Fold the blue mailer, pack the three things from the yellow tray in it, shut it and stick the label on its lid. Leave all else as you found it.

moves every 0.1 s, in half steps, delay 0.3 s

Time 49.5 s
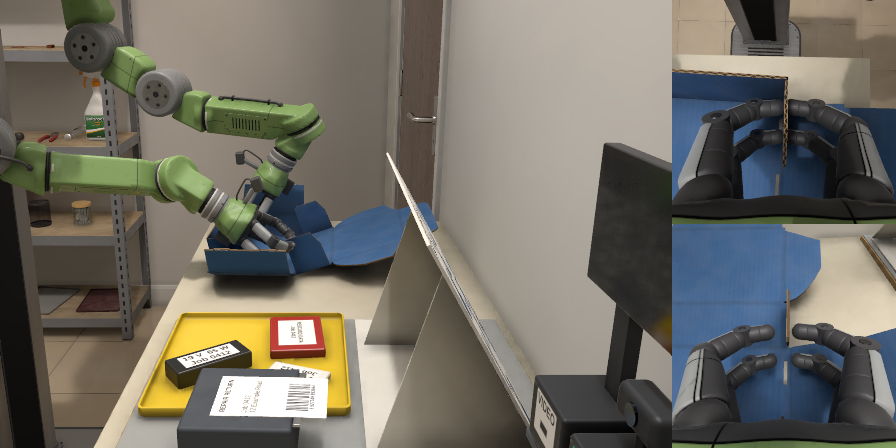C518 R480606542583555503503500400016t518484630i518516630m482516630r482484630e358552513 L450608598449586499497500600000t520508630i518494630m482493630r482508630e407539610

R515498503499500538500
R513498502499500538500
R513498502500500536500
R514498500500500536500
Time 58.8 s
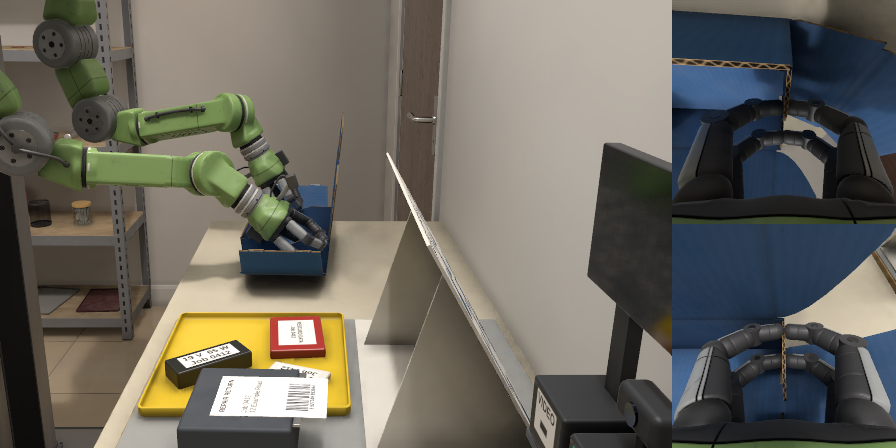C518 R494605542582557502502500400000t519493630i518507630m482507630r482493630e371552518 L478603599551586501498500600000t519507629i518493631m482495629r482505629e371555615

L499520502500500514500
hold
hold
hold
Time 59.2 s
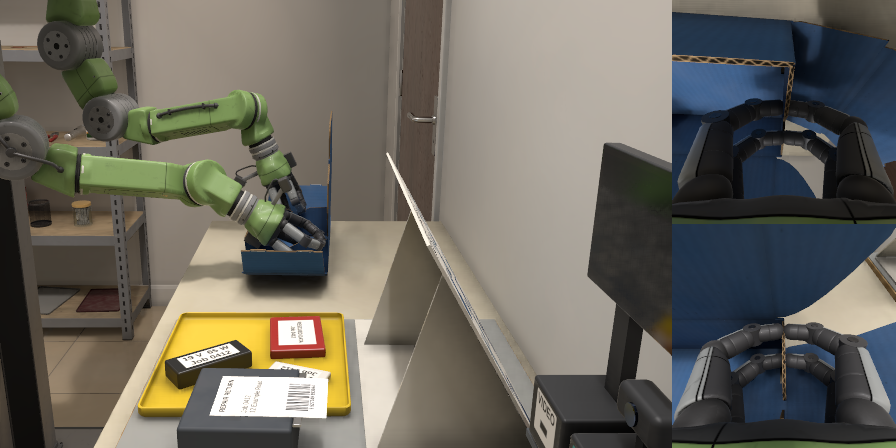C518 R494605542586551502502500400000t519493630i518507630m482507630r482493630e370553517 L479604599541591501497500600000t518507630i518493631m482495628r482506628e378553614

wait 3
Rt499507495i500487491m500488493r500512492
Rt500499500i500499500m500499500r500501500
Ri500501500m500501500r500499500
Rt500498500i500502500m500502500r500498500
Rt500498500i500502500m500502500r500498500
Rt500497500i500502500m500503500r500497500
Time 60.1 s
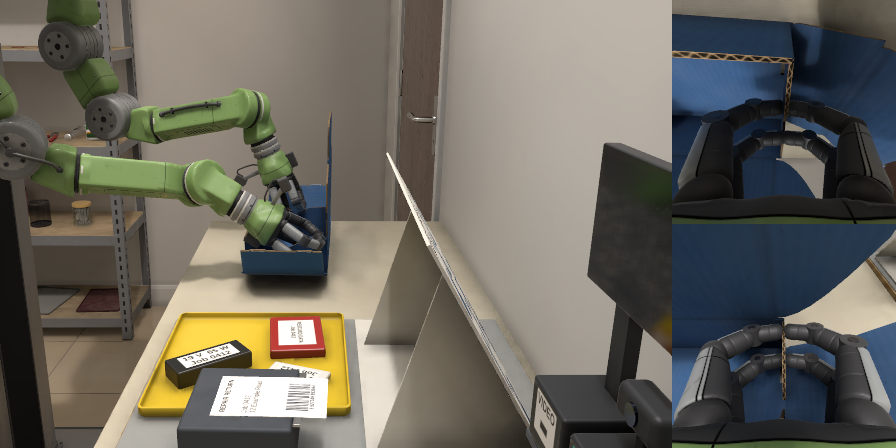C518 R493605542586551502503500400000t519492630i518507631m482507630r482492631e370553517 L479604599540592501498500600000t518507630i518493631m482495628r482506628e379553614

Rt500492500i500509500m500508500r500491500
Rt500488501i500513500m500512500r500488500
Rt500490500i500511500
Rt500494501i500506500
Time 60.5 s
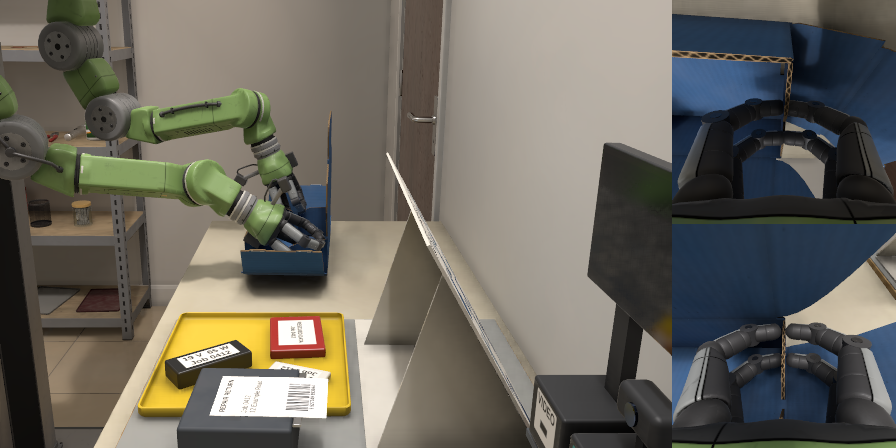C518 R493605542586552502503500400005t519489630i518510631m482510630r482490631e370553517 L479604599540592501497500600000t518507630i518493631m482495628r482506628e379553614

Rt500498500
hold
hold
hold
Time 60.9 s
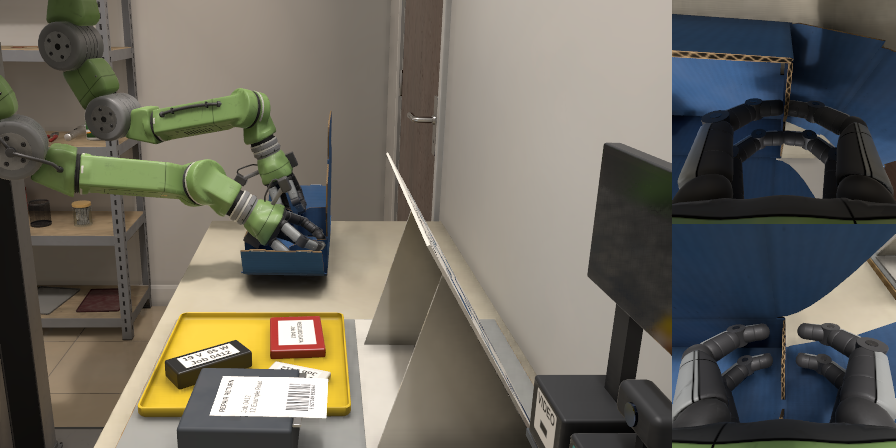C518 R493605542586552502503500400028t519478631i518522631m482521630r482479631e370553517 L479604599540592501497500600000t518507630i518493631m482495628r482506628e379553614

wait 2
R501480498499500504500
R498440496500500519500
R491420492505500532500
R483434486514498545500
R479454481519496551500
R478462479524494554500
